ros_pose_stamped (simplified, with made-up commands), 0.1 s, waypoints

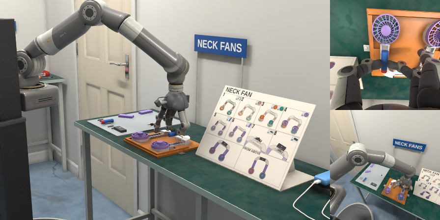R 330 -608 868, 0 0 -100, 26 97 0, 10, tips 0 -18 159, 30 95 176, 0 15 160, -30 95 176. Camera -985 -1645 1378, 75 62 -24, 64 -77 1
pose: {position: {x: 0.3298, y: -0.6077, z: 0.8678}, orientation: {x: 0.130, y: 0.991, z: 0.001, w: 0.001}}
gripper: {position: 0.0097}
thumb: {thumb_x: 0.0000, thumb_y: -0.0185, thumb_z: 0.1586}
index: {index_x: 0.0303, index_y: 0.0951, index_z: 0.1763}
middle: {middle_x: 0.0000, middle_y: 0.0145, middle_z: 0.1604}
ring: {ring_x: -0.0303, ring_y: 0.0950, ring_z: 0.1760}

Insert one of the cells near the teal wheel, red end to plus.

pose: {position: {x: 0.3300, y: -0.6076, z: 0.8677}, orientation: {x: 0.128, y: 0.992, z: -0.001, w: 0.003}}
gripper: {position: 0.0000}
thumb: {thumb_x: 0.0000, thumb_y: -0.0098, thumb_z: 0.1533}
index: {index_x: 0.0303, index_y: 0.0947, index_z: 0.1765}
middle: {middle_x: 0.0000, middle_y: -0.0005, middle_z: 0.1521}
ring: {ring_x: -0.0303, ring_y: 0.0951, ring_z: 0.1754}
